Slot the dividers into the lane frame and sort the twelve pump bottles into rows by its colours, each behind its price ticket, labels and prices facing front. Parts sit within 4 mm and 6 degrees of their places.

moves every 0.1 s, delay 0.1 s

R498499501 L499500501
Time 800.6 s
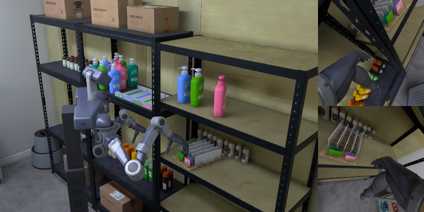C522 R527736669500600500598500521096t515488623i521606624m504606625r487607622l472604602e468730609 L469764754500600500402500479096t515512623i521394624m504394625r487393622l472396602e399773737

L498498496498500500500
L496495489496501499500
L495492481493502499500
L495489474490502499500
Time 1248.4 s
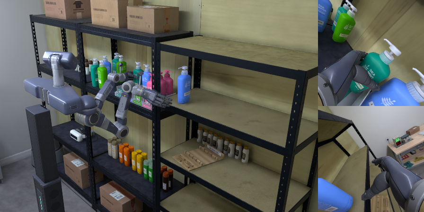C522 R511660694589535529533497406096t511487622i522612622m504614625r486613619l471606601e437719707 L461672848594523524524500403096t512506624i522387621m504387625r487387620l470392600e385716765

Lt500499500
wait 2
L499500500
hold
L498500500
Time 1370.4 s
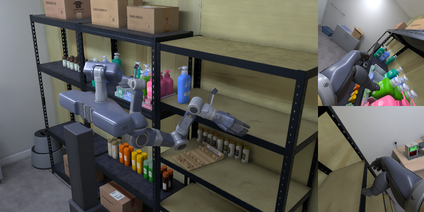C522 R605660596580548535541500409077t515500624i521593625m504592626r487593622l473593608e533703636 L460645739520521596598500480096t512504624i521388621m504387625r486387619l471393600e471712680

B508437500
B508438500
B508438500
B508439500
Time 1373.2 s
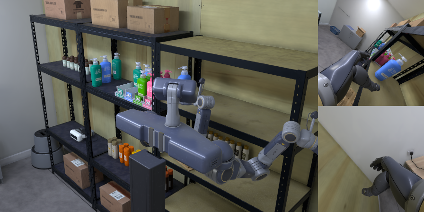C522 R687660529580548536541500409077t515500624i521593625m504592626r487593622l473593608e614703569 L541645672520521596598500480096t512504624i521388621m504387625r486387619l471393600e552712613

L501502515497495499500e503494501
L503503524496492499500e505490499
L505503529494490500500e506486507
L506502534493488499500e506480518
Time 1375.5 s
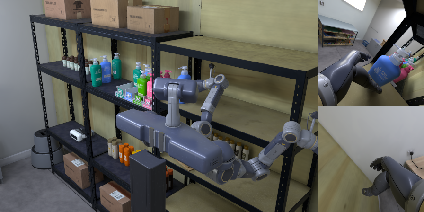C522 R687660529580548536541500409077t515500624i521593625m504592626r487593622l473593608e614703569 L545648714470541586594500533096t515512623i521394624m504393626r487393621l472395602e556683634

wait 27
L495500506
L492500514
L490500518500499499500
L490500519
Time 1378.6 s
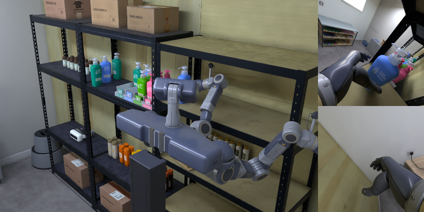C522 R687660528580548536541500409077t515500624i521593625m504592626r487593622l473593608e614703569 L544648718470541586594500533096t515512623i521394624m504393626r487393621l472395602e554681637

L490500517
L491499514500499500500
L494499511
L495500507
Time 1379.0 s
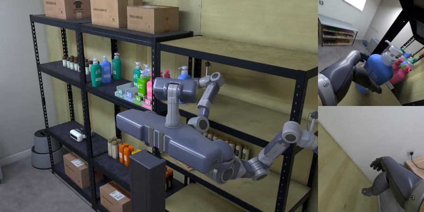C522 R687660529580548536541500409077t515500624i521593625m504592626r487593622l473593608e614703569 L540648726468541586594500535096t515512623i521394624m504393626r487393621l472395602e552679642

L497500503
hold
hold
hold
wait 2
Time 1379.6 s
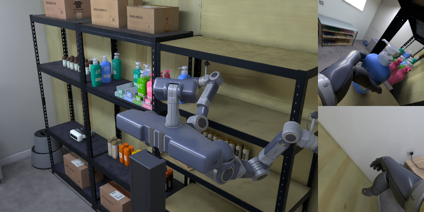C522 R687660529580548536541500409077t515500624i521593625m504592626r487593622l473593608e614703569 L540648728468541586594500535096t515512623i521394624m504393626r487393621l472395602e552678643

L497500499
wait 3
Lt500490501i500510501m500506499r500507500l501504502
Lt500484501i500516501m500512499r500513500l501509505
Lt500485501i500514501m500512500r500513500
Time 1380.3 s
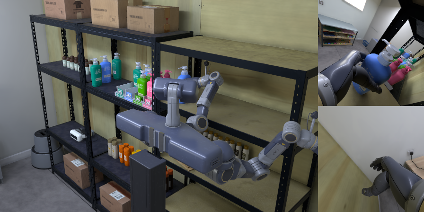C522 R687660529580548536541500409077t515500624i521593625m504592626r487593622l473593608e614703569 L540648728468541586594500535094t515508624i521400625m504397625r487397621l472398603e552679642

Lt500500501i500502500m500512500r500511500l500506503
Lt500487502i499506502m500501501r500502500l500504502
L498499498t501468501i499514502m500504501r500504501l500502501
Lt502449495i499522500m501506500r501505500
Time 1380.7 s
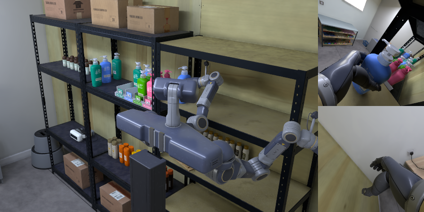C522 R687660529580548536541500409077t515500624i521593625m504592626r487593622l473593608e614703569 L540648728469541586594500535085t515505625i521406626m504405625r487406621l473406607e552679642

Li500524500m501510500
Lr501506500
Lm500510500r500507501
Li499524500
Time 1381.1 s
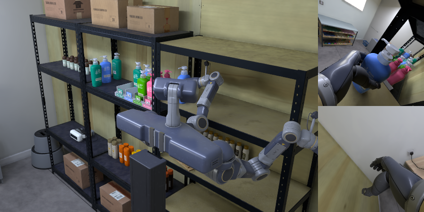C522 R687660529580548536541500409077t515500624i521593625m504592626r487593622l473593608e614703569 L540648728468541586594500535080t516501625i521406626m504404625r487406621l473406608e552679642

hold
hold
L498495499
L498491498
L494488496501501500500
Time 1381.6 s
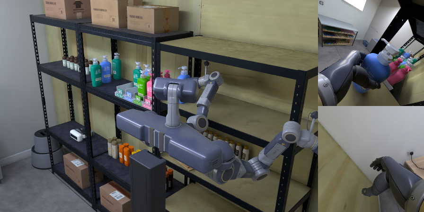C522 R687660529580548536541500409077t515500624i521593625m504592626r487593622l473593608e614703569 L540648728468541585594500535080t514501625i520406625m503404625r487406622l473406608e551677643

L488488492
L482491487e503507494
L478494485e503511493
L475497484e501515495
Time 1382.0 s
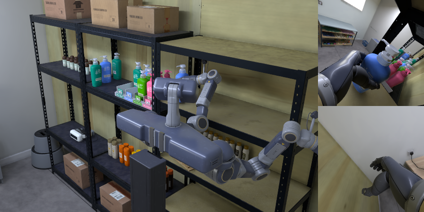C522 R687660529580548536541500409077t515500624i521593625m504592626r487593622l473593608e614703569 L534644725469541586594500534080t513501625i520406626m503404625r486405622l473406608e553681641

L471497483e501516494
L468498481t505455495r501507500e501516493
L465498479500500500500e500516494
L463498478e499516495
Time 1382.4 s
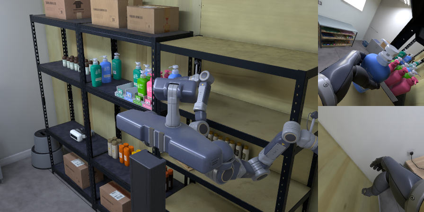C522 R687660529580548536541500409077t515500624i521593625m504592626r487593622l473593608e614703569 L522644718470541586594500533080t513501625i520406626m503404625r487405622l473406608e553688638

L463498478e499513496
L468498480e500509496
L474501485500500500500t506455495
L480508493500502500500
